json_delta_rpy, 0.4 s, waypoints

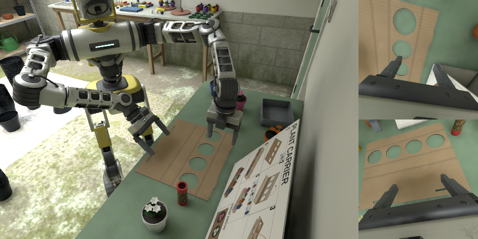R 443 97 49, 52 46 -72, 66 -75 0, 110. L 557 306 88, -1 0 -100, 77 64 -1, 80. Base. Camera 1078 -55 664, -74 28 -62, 38 93 -3

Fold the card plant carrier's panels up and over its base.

{"right": {"position": {"x": 1.3, "y": -0.1, "z": -4.9}, "rotation": {"roll": 0.0, "pitch": 0.0, "yaw": -0.1}}, "left": {"position": {"x": 0.8, "y": 1.1, "z": -13.6}, "rotation": {"roll": 0.1, "pitch": 0.0, "yaw": 1.4}}}
